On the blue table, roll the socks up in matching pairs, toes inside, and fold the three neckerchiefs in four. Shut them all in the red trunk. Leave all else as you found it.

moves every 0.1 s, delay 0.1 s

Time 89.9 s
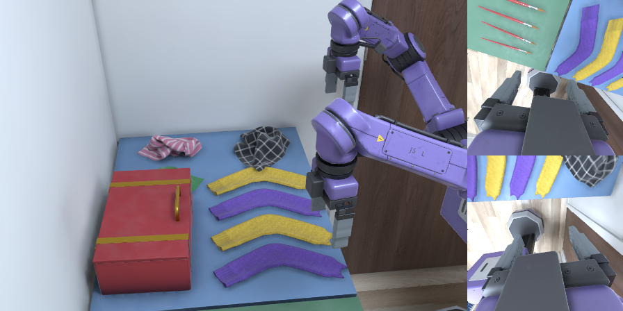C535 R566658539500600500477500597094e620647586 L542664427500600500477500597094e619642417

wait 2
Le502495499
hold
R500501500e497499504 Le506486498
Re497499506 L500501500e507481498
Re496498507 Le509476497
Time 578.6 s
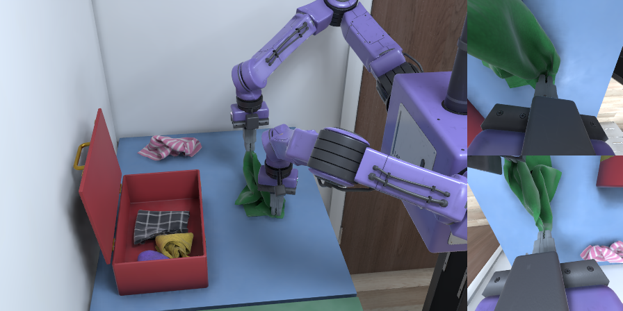C535 R509696542500600500401500484002e571613591 L526722505500600500598500479003e544628433

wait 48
R501496500 L500493497500499500500
R502492500 L500484495500498500500
R504489499 L500476494500497500500
R505487499500501500500 L501472493500497500500
R506487499 L501471493500497500500
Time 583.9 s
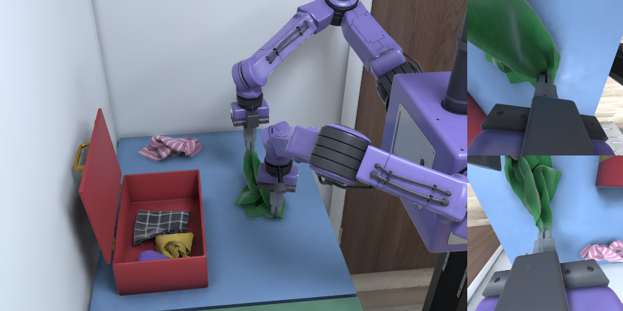C535 R510694542500600500401500484002e572612591 L526717503500600500598500481003e545623430

R505486499 L501470493500497499500
R506485498500501500500 L501469492500496500500e504482487
R507482497 L501467490500496500500
R508481496500501501500 L502466489500495501500
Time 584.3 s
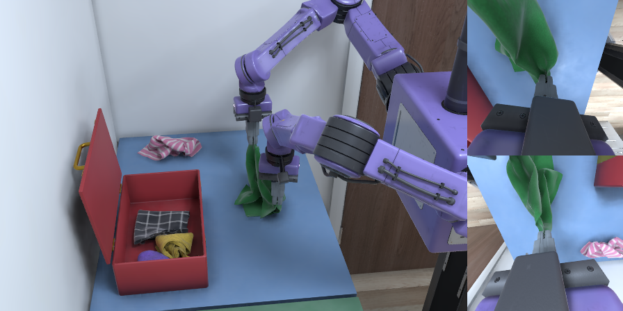C535 R511689542500600500401500485002e575611592 L526708501500600501599500485003e547617426

R509480495500501501500 L502466488500495501500
R509480495500502501500e510498503 L502466488500495501500
R509480495e508504506 L502466488499495501500
R509480495500501501500e507509509 L501466488499495501500
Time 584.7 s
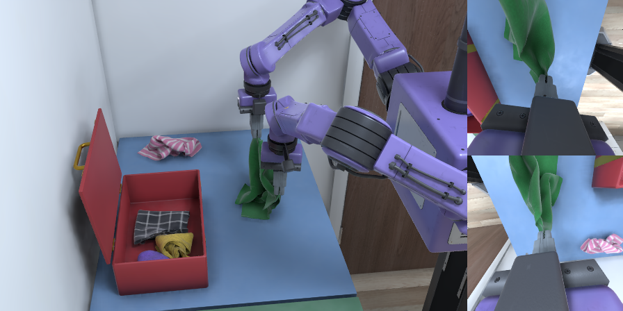C535 R514683540498600500401498487002e578610593 L526697497498600501599502490003e549610421

R509480495500501501500e506511509 L502465489500495501500
R509479495500501501500e504511508 L502465489500495501500
R509479495500501501500e504510507 L502465488500495501500
R509478495500501501500e504509507 L502466487500495501500
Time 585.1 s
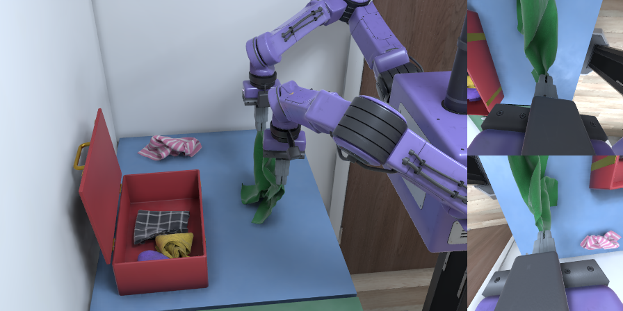C535 R517676539497600500401497488002e580613595 L527686494497600500600503495003e553603417

R509477494500501501500e503508506 L502466487500495501500
R509476494500501502500e503507505 L503466487500494501500
R509476494e502506504 L504465487499494501500
R509476494e501505503 L504465486499494501500
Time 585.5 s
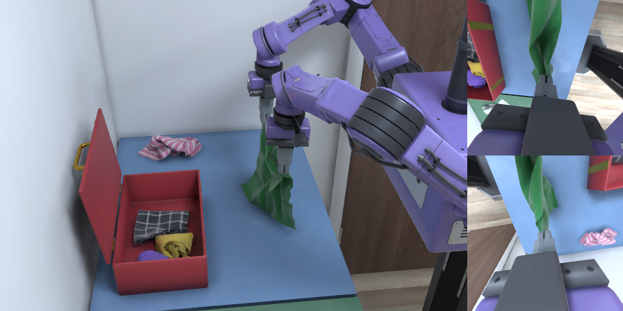C535 R519670537496600500401496489002e581615597 L527676490496600500600504500003e556599413

R509476494500501501500e500504502 L503465486500495502500
R509476493e500503502 L503466486500495502500
R509477494500501502500e500502501 L503468487500495501500
R507483495e500502501 L503477491
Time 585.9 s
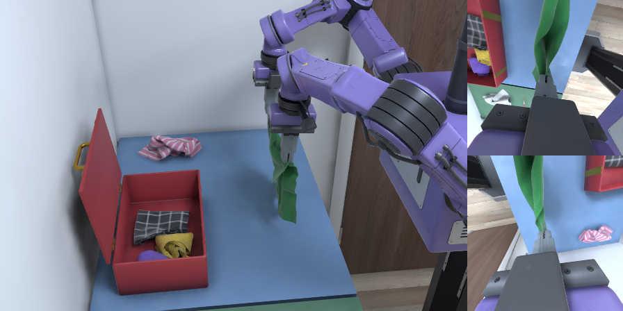C535 R523662535494600500401494490002e581616598 L528664485493600500600507507003e563593408

Re500501501 L502487495
L501495499500499500500
hold
hold
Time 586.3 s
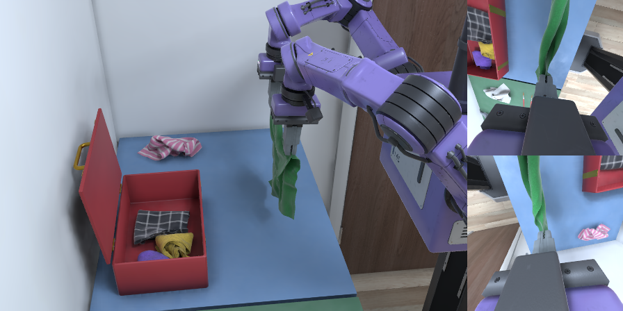C535 R524658534493600500401493491002e581617598 L529659484493600500599507510003e564591407

R500500500 L500500499
hold
hold
hold
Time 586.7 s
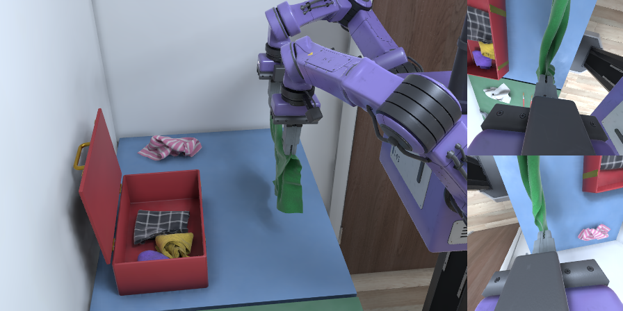C535 R524658534493600500401493491002e581617598 L529659483493600500599507510003e564591407

hold
hold
hold
hold
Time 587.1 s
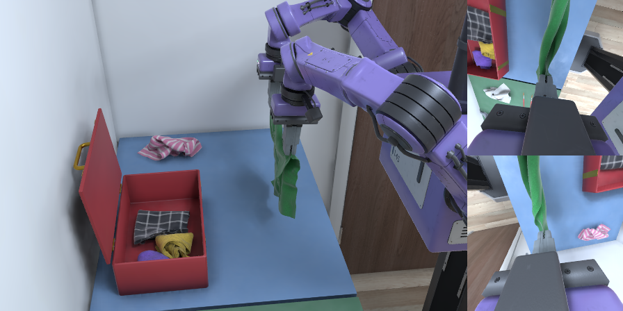C535 R524658534493600500401493491002e581617598 L529659483493600500599507510003e564591407

hold
hold
hold
hold
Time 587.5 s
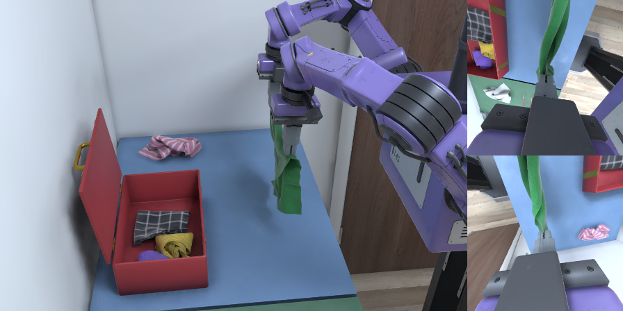C535 R524658534493600500401493491002e581617598 L529659483493600500599507510003e564591407

hold
hold
hold
hold
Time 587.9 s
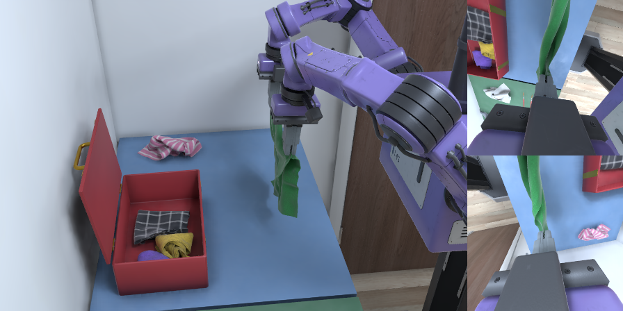C535 R524658534493600500401493491002e581617598 L529659483493600500599507510003e564591407

hold
hold
hold
hold
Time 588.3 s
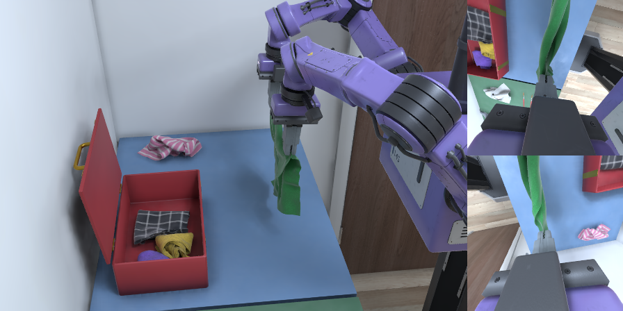C535 R524658534493600500401493491002e581617598 L529659483493600500599507510003e564591407

hold
hold
hold
hold
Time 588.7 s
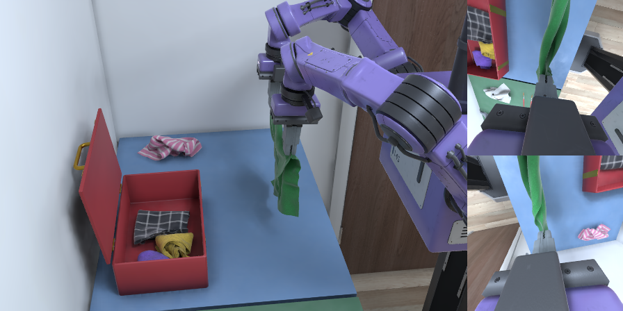C535 R524658534493600500401493491002e581617598 L529659483493600500599507510003e564591407

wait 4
R503501496500500498500 L504506494500500499500
R507502492500500496500 L508513489
R510502489500500494500e492496495 L512518484500500498500
R511502487500500494500e491497495 L513520482500500497500
R511502487501500494500 L514520481500500496500
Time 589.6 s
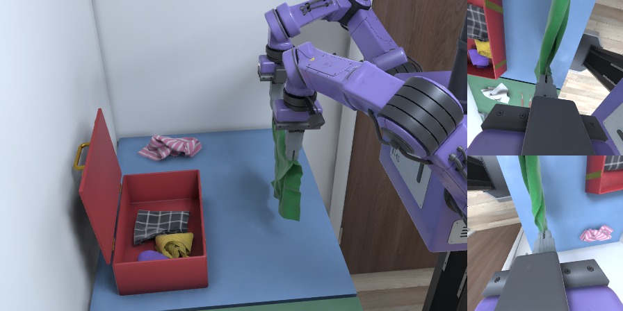C535 R526659532497600500400497491002e579615597 L531663480495600500599505510003e564592403

R511503488501500494500 L514520481e498507481
R511503488501500493500 L514520481500500497500
R511503487500500493500 L514520481500500497500
R511505487500500494500 L513520481
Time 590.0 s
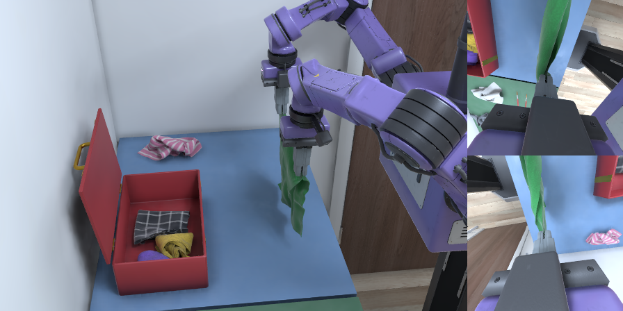C535 R529660528504600501400504491002e577613594 L536670474498600500600502510003e564594397

R512508486500500494500 L513520482500500498500
R512510486500500495500 L513520483
R512511486501500495500 L513520483
R512512486501499495500 L513520482
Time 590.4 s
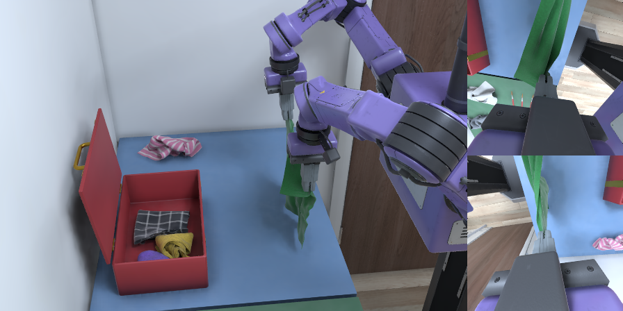C535 R533662523510599501401510491002e575611592 L540676469500600500600500510003e564595392

R511513486501500495500 L511520483
R504516490500500499500 L505521487499500502500
R495520494499500503500 L496523491499500505500e495505498
R488524498499500507500 L490525496499500507500
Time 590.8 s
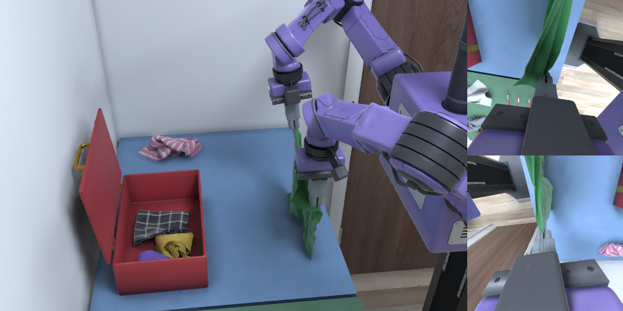C535 R536667519514599502401514491002e572610590 L543682464499600500600501510003e564596389

R484526499499500509500 L487525498499499507500
R480525499500500509500 L484523498499499507500
R477523498500500509500 L482520497499500507500
R474521498500500508500 L480518497499500508500
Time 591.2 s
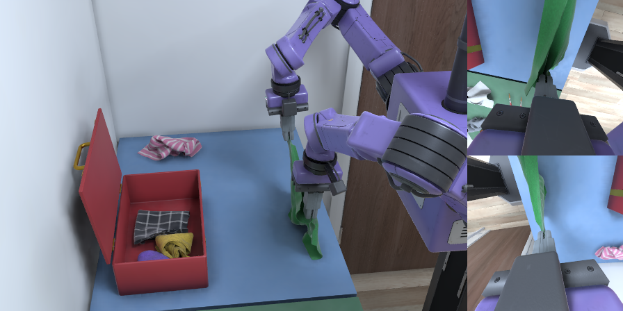C535 R531675518506600501401506491002e569613590 L539690463492600500599508510003e562598391

R472521498499499508500 L479517497499500508500
R472521499499499508500 L479516497498500508500
R472520499499500508500 L479516498498500508500e493505508
R472520498499500508500 L479515498499500507500e493505508
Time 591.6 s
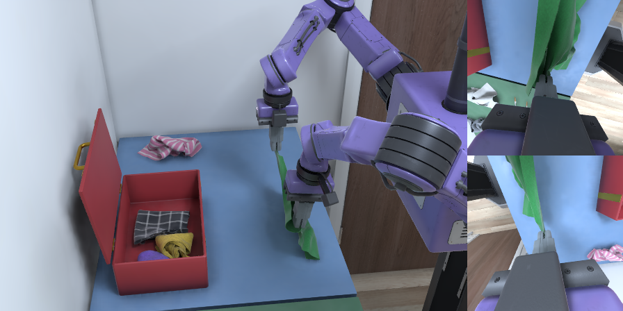C535 R523682518498600500400498490002e566615589 L532695462484599499598516510003e560598394

R472520498499500508500 L479515498499500507500e492506508
R471521498500500507500 L479515497499500508500
R470522498500500507500 L479515497499500509500
R470523498500500506500 L480514498499500509500
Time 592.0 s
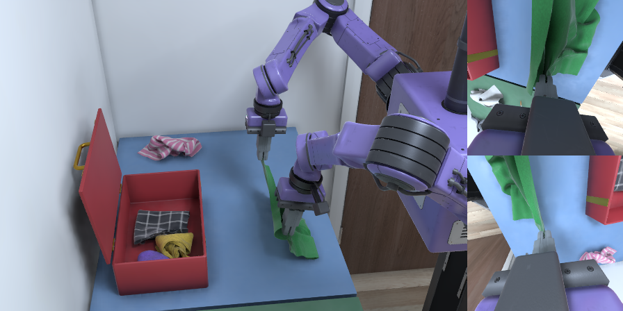C535 R514688517491600499401491491002e561617587 L526700462476597498597524509003e558600396

R469524498500500505500 L480514498499500509500
R469524498500500505500 L480514498499500509500
R470524498500500505500 L480514498499499508500
R474526499500500503500e484513491 L485517498e491509509
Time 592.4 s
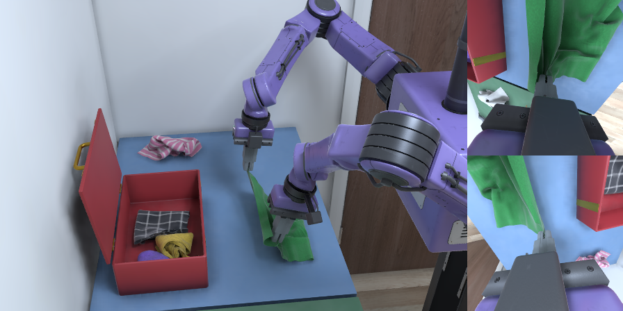C535 R504696516486599499401486491002e556619583 L520705461467594497594533509003e556601400

R479528499500500501500 L491521499500500502500
R482530499500500499500 L496524500500500499500
R485530499500500498500 L498525500500500497500
R489528500500500497500 L501523500501500491500
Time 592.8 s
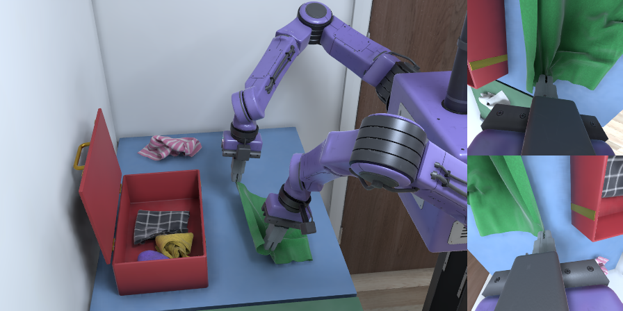C535 R498704515486599499401485491002e551623580 L517711461465594497593535509003e553605402

R493524501501500497500 L503521500501500486500
R495522501501500496500 L504519500502500481500
R497519501501500496500 L504517500502500480500
R498514501 L503512500502500485500
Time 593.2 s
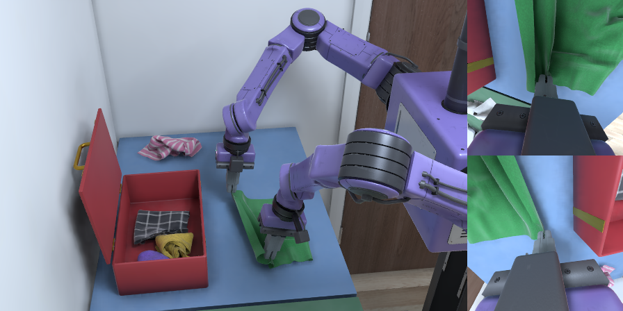C535 R496712515490599499401490491002e547626577 L518718461479598498597521510003e549612400

L502507500501500491500
hold
hold
hold
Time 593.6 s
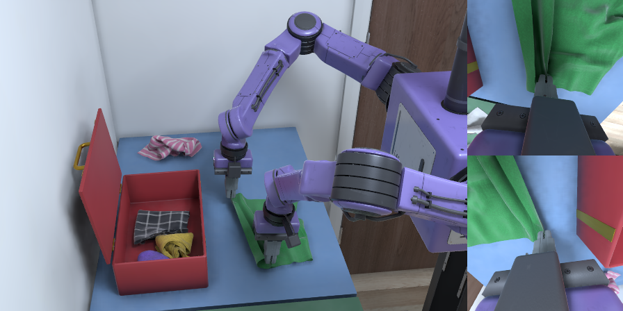C535 R495715515492600499401492491002e547627576 L518721461489599500599510510003e547615398

hold
R499500500 L499503501500500494500
L500504503500500489500
L503504503500500489500e494515497
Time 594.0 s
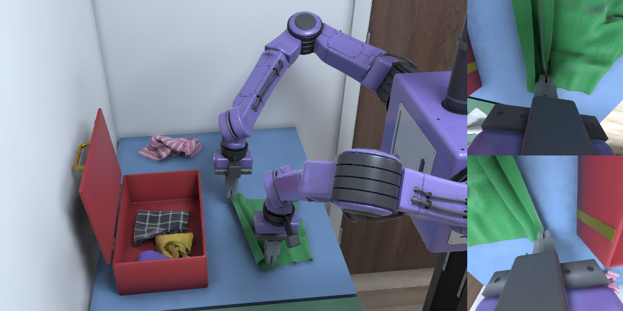C535 R495715515492600499401492491002e546627576 L518721461492600500599508510003e546617398

L505502502500499493510e496510498
L507502501
R500499500 L508499501500500499512
R502498500 L507492501
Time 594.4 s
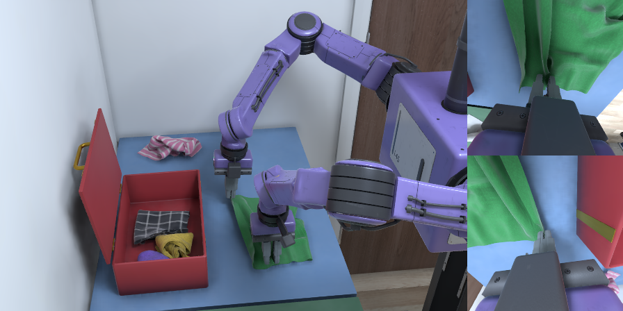C535 R495715515492600499401492491002e546627576 L519722462500600500599500510013e546619398

R503496500500500501500 L505484500
R504495500e505500507 L504478499
R506494500500500502500 L504475499
R508495500500500502500 L502475498
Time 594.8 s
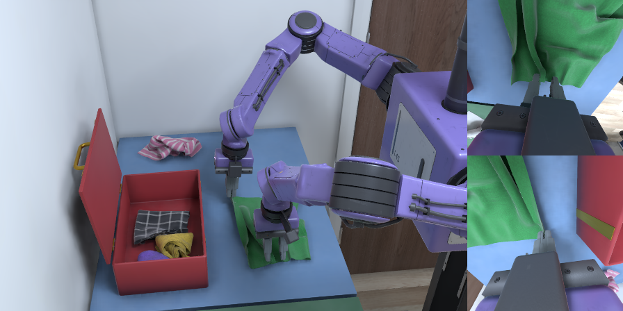C535 R496714515491600499401491491002e547626577 L522717462500600500600500510025e548616396

R511495501500500503500 L500475497500500500503
R512495501499500503500 L498476496
R513495501499500503500 L498477496
L498483497
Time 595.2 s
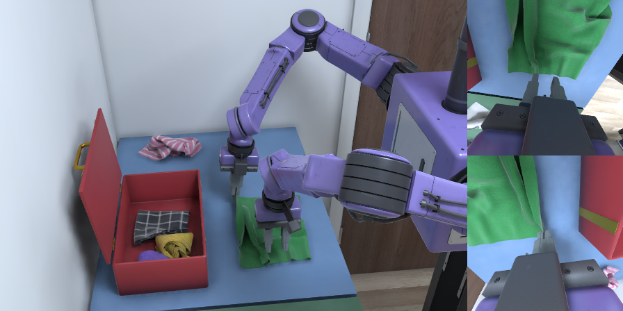C535 R499712515488599499401488491002e550625580 L522709461500600500600500510028e550612394

hold
hold
R500500500
hold
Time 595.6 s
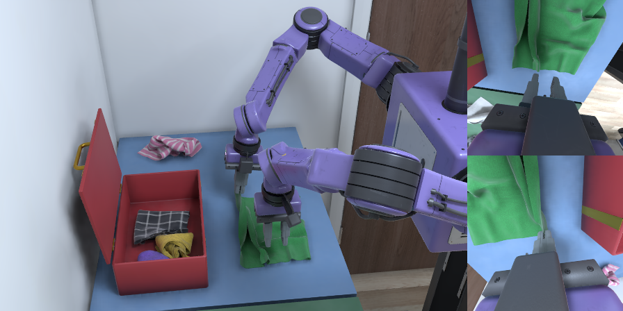C535 R501712515487599499401487491002e551625581 L521706461500600500600500510028e551610393

hold
L486504500500501502503e496507500
L472508499500502504506e492513503
R500500500 L460511499500503506500e489517505
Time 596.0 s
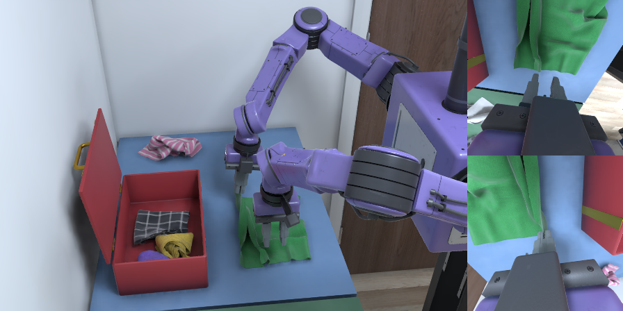C535 R501712515487599499401486491002e551625581 L518707461499600500600501509034e550612394

L456512498499504506500e489517507
L455512498499504506500e489517509
L457512498499504506500e490518509
L468515499500503505500
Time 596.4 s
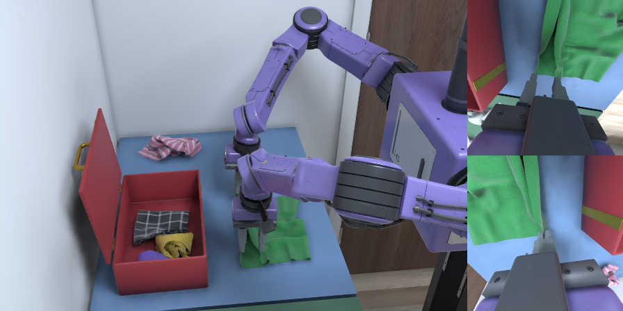C535 R501712515487599499401487491002e551625581 L504711460493600500600507505034e547618396

L481518500500502504503
L492520500
L497521500
L499521500
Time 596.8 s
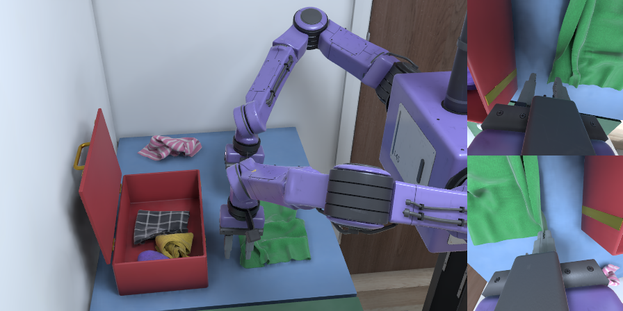C535 R501712515487599499401487491002e551625581 L499716460490599500599510503037e545621398

L499520500
L499514499
L500508500
hold
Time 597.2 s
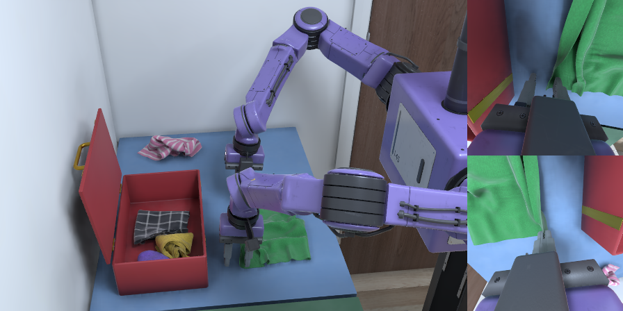C535 R501712515487599499401487491002e551625581 L499722460489599500599511503037e544624399

hold
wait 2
L500502500500500499500
L501502500500500497500
L501502500500500494497
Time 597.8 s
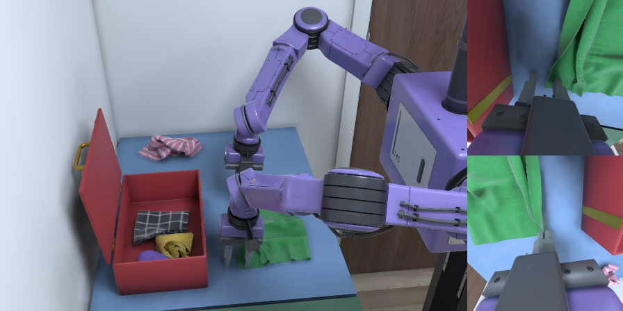C535 R501712515487599499401487491002e551625581 L499722460489599500599511503036e544624399

L501502500500500492500
L501502500501500491493
L502501500
L504501500501500496493
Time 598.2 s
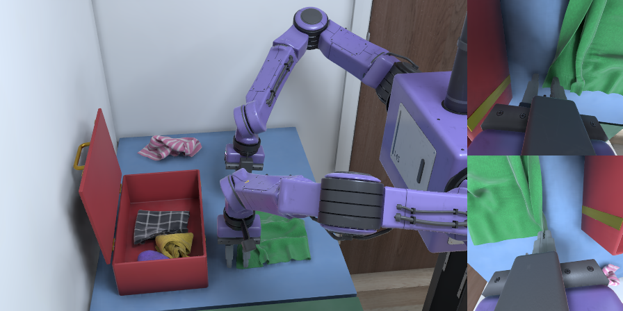C535 R501712515487599499401487491002e551625581 L499722460498600500600502503027e543627400

L505500500500500499500
L505500500500500500494
L505500500
L505501500500500500493
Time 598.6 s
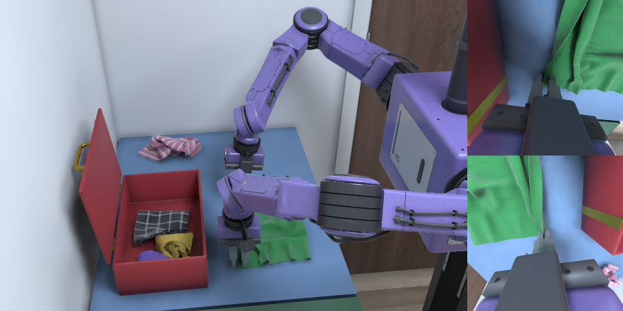C535 R501712515487599499401487491002e551625581 L500722460500600500600500503014e543627399

L506501500
L505502500500500500504
L504502500
hold
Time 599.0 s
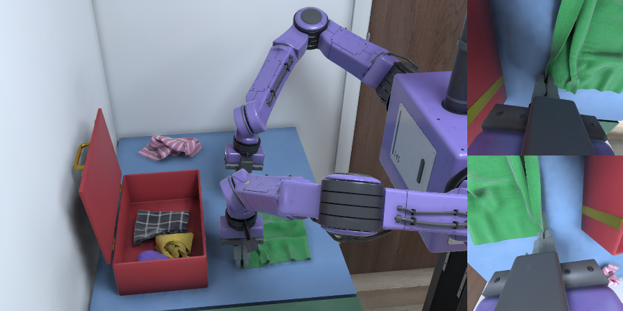C535 R501712515487599499401487491002e551625581 L502722460500600500600500503008e543626399

hold
hold
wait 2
L501502500500500499495
hold
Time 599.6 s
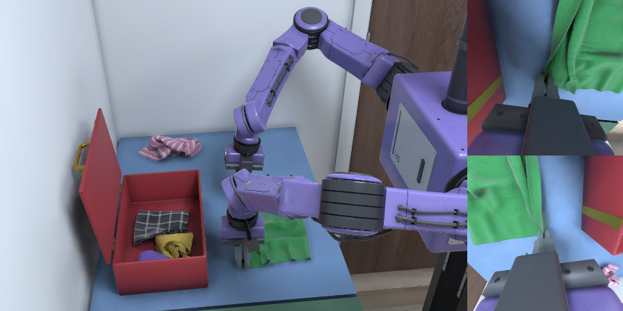C535 R501712515487599499401487491002e551625581 L502722460500600500600500503006e543626399

hold
L500502500500500500500
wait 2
R501496500 L503489500
R503492501501500498500 L507476500500499500500
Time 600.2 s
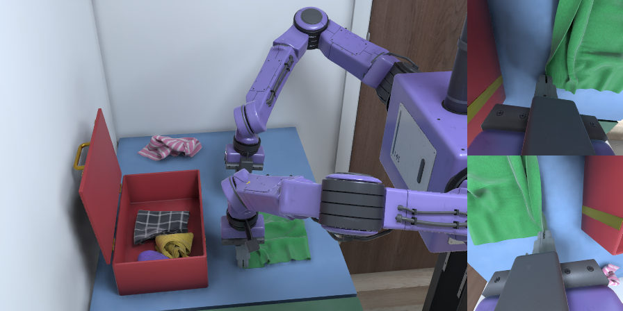C535 R501712515487599499401487491002e551625581 L503722460500600500600500503002e543626399

R504488501 L509465500
R506486501501500497500 L511460500499498500500
R508481501500500497500 L513460500e511477492
R510476501500500496500 L514462501
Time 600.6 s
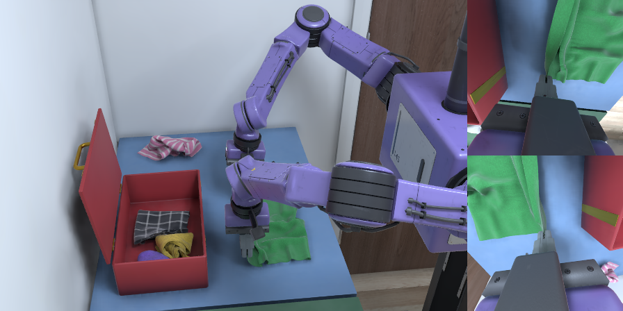C535 R503707515489599499401489491002e552623581 L506711460500600500600500504002e546618397

R512473501 L515464501500499499500
R513471501500500497500e510491505 L516465500500498499500
R514471501500500497500e511491506 L517464501
R514471501501500496500e510491505 L516464500500498500500
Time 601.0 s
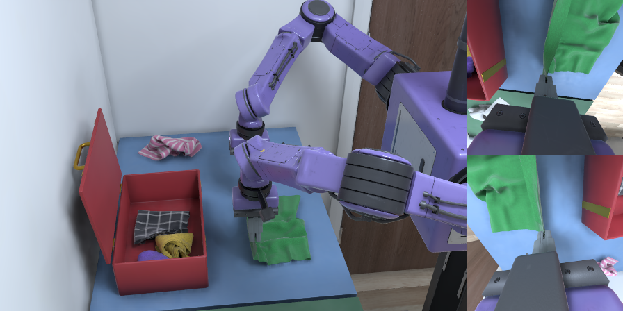C535 R507699516492600499401492491002e555620583 L511699460500600500600500506002e551611394

R514471502501500496500 L516465501
R514471502501500496500 L516465501500498500500
R514470501 L517465501
R514470501500500497500 L517465500
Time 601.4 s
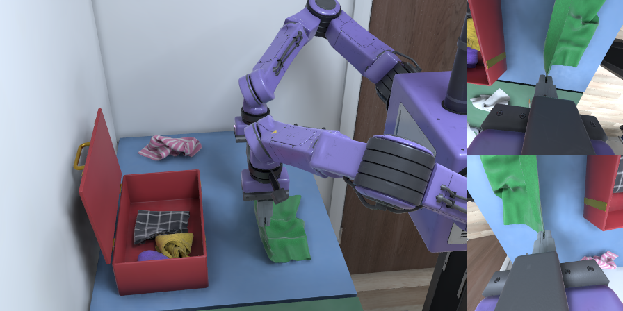C535 R511689516496600500400496491002e559616584 L516688460500600500600500508002e556604392

R514470501500500497500 L517465500500498499500e515484494
R514470501500500496500 L517465500e515485494
R516470502 L517465501e516486494
R518470502501499497500 L519466501e517485495
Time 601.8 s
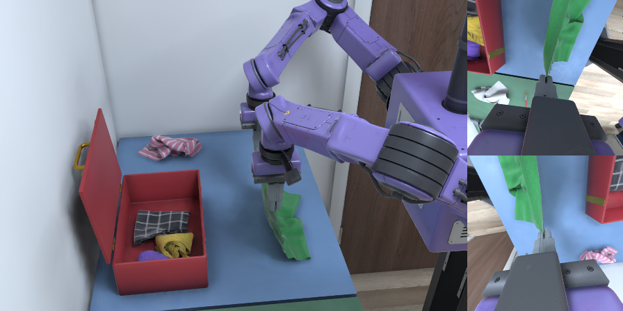C535 R515680517499600500400499491002e563613585 L521677461500600500600499510002e561599390

R521469502501500497500 L521466501e518485495
R522469502501500497500 L522466501e518485495
R522469502500500497500 L522467501
R521469502500500497500 L522467501
